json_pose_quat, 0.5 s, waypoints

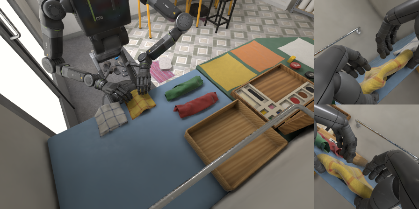R 450 -100 22, 67 36 -65, 57 30 76, 43, tips 15 18 124, 21 76 125, 4 76 125, -12 76 121, -27 78 109. L 452 -19 22, 65 -40 -64, -55 34 -77, 43, tips 15 -18 124, 21 -76 126, 4 -77 125, -12 -76 121, -28 -77 109. Base. Camera 956 -213 663, -50 29 -82, 53 85 -2
{"right": {"position": [0.450, -0.100, 0.022], "rotation": [0.217, 0.467, 0.778, 0.360], "gripper": 0.043, "thumb": [0.015, 0.018, 0.124], "index": [0.021, 0.076, 0.125], "middle": [0.004, 0.076, 0.125], "ring": [-0.012, 0.076, 0.121], "little": [-0.027, 0.078, 0.109]}, "left": {"position": [0.452, -0.019, 0.022], "rotation": [0.206, -0.441, 0.792, -0.368], "gripper": 0.043, "thumb": [0.015, -0.018, 0.124], "index": [0.021, -0.076, 0.126], "middle": [0.004, -0.077, 0.125], "ring": [-0.012, -0.076, 0.121], "little": [-0.028, -0.077, 0.109]}, "base": [0.000, 0.000, 0.000]}

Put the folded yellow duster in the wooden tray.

{"right": {"position": [0.449, -0.100, 0.022], "gripper": 0.040, "thumb": [0.015, 0.019, 0.125], "index": [0.021, 0.074, 0.125], "middle": [0.004, 0.075, 0.125], "ring": [-0.013, 0.075, 0.121], "little": [-0.027, 0.077, 0.109]}, "left": {"position": [0.450, -0.018, 0.022], "gripper": 0.040, "thumb": [0.015, -0.020, 0.124], "index": [0.021, -0.075, 0.126], "middle": [0.004, -0.075, 0.125], "ring": [-0.012, -0.075, 0.122]}}
